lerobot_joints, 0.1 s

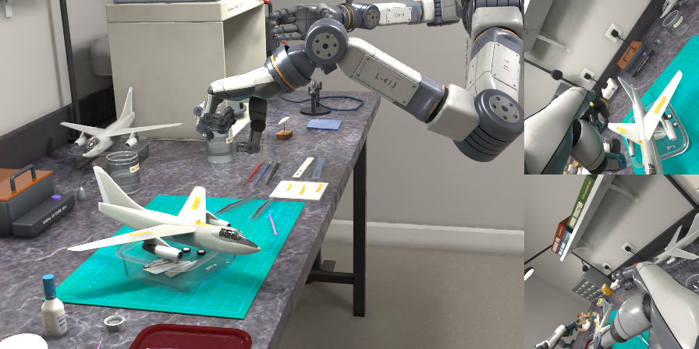R joints 57 70 -63 126 -103 2 -87, 435 -45 327, 1 100 2, 100 -1 0, 96, tips 15 -12 123, 21 106 124, 4 106 125, -13 107 122, -28 104 102. L joints -1 61 32 99 64 -67 -22, 454 486 200, 31 22 -92, -95 18 -27, 22, tips 17 -22 107, 17 -73 108, 6 -44 74, -10 -40 66, -21 -40 59. Torso joints 530. Camera 130 1482 505, 24 -92 -32, -97 -24 -4
{"right_j1.pos": 56.8, "right_j2.pos": 70.2, "right_j3.pos": -62.7, "right_j4.pos": 125.7, "right_j5.pos": -103.0, "right_j6.pos": 1.6, "right_j7.pos": -87.4, "right_grip.pos": 100, "right_thumb_x.pos": 14.9, "right_thumb_y.pos": -12.0, "right_thumb_z.pos": 123.1, "right_index_x.pos": 21.1, "right_index_y.pos": 105.6, "right_index_z.pos": 124.2, "right_middle_x.pos": 3.9, "right_middle_y.pos": 106.3, "right_middle_z.pos": 125.3, "right_ring_x.pos": -12.6, "right_ring_y.pos": 106.7, "right_ring_z.pos": 121.6, "right_little_x.pos": -28.1, "right_little_y.pos": 104.3, "right_little_z.pos": 102.2, "left_j1.pos": -1.2, "left_j2.pos": 60.9, "left_j3.pos": 32.4, "left_j4.pos": 98.8, "left_j5.pos": 64.3, "left_j6.pos": -66.6, "left_j7.pos": -22.3, "left_grip.pos": 22, "left_thumb_x.pos": 16.8, "left_thumb_y.pos": -21.6, "left_thumb_z.pos": 106.7, "left_index_x.pos": 16.8, "left_index_y.pos": -72.5, "left_index_z.pos": 108.0, "left_middle_x.pos": 6.1, "left_middle_y.pos": -43.7, "left_middle_z.pos": 74.0, "left_ring_x.pos": -9.6, "left_ring_y.pos": -40.0, "left_ring_z.pos": 66.3, "left_little_x.pos": -21.3, "left_little_y.pos": -39.6, "left_little_z.pos": 59.2, "t1.pos": 530.5}

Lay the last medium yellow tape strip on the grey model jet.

{"right_j1.pos": 56.7, "right_j2.pos": 70.2, "right_j3.pos": -62.7, "right_j4.pos": 125.7, "right_j5.pos": -103.0, "right_j6.pos": 1.6, "right_j7.pos": -87.4, "right_grip.pos": 100, "right_thumb_x.pos": 14.9, "right_thumb_y.pos": -12.0, "right_thumb_z.pos": 123.1, "right_index_x.pos": 21.1, "right_index_y.pos": 105.6, "right_index_z.pos": 124.3, "right_middle_x.pos": 3.9, "right_middle_y.pos": 106.3, "right_middle_z.pos": 125.3, "right_ring_x.pos": -12.6, "right_ring_y.pos": 106.7, "right_ring_z.pos": 121.6, "right_little_x.pos": -28.1, "right_little_y.pos": 104.3, "right_little_z.pos": 102.2, "left_j1.pos": -6.3, "left_j2.pos": 56.1, "left_j3.pos": 40.1, "left_j4.pos": 108.3, "left_j5.pos": 59.5, "left_j6.pos": -66.5, "left_j7.pos": -21.7, "left_grip.pos": 23, "left_thumb_x.pos": 16.8, "left_thumb_y.pos": -21.6, "left_thumb_z.pos": 106.9, "left_index_x.pos": 16.5, "left_index_y.pos": -72.4, "left_index_z.pos": 108.1, "left_middle_x.pos": 6.2, "left_middle_y.pos": -43.5, "left_middle_z.pos": 73.3, "left_ring_x.pos": -9.6, "left_ring_y.pos": -40.2, "left_ring_z.pos": 65.9, "left_little_x.pos": -21.2, "left_little_y.pos": -39.6, "left_little_z.pos": 58.9, "t1.pos": 530.5}
